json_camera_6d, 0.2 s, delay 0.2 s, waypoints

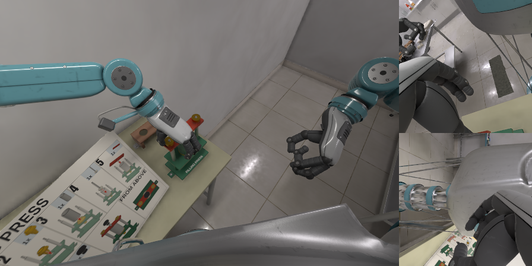R 208 60 410, -66 37 66, -17 78 -60, 13, tips 17 27 106, 17 67 108, 6 43 74. L -55 45 465, 0 57 82, -93 -29 20, 64, tips 11 5 123, 24 -73 125, 7 -74 126. Base. Camera 624, 0 -57 -82
{"right": {"position": [0.208, 0.060, 0.410], "rotation": [0.736, 0.506, 0.450, -0.166, 0.779, -0.605], "gripper": 0.013, "thumb": [0.017, 0.027, 0.106], "index": [0.017, 0.067, 0.108], "middle": [0.006, 0.043, 0.074]}, "left": {"position": [-0.055, 0.045, 0.465], "rotation": [-0.359, 0.767, -0.532, -0.933, -0.294, 0.205], "gripper": 0.064, "thumb": [0.011, 0.005, 0.123], "index": [0.024, -0.073, 0.125], "middle": [0.007, -0.074, 0.126]}, "base": [0.000, 0.000, 0.000]}

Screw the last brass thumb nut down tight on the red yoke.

{"right": {"position": [0.207, 0.060, 0.411], "rotation": [0.739, 0.503, 0.447, -0.167, 0.780, -0.603], "gripper": 0.014, "thumb": [0.016, 0.027, 0.106], "index": [0.017, 0.067, 0.108], "middle": [0.006, 0.043, 0.074]}, "left": {"position": [-0.087, 0.026, 0.483], "rotation": [-0.360, 0.766, -0.532, -0.933, -0.296, 0.206], "gripper": 0.042, "thumb": [0.015, -0.018, 0.124], "index": [0.024, -0.074, 0.125], "middle": [0.007, -0.074, 0.126]}, "base": [0.000, 0.000, 0.000]}
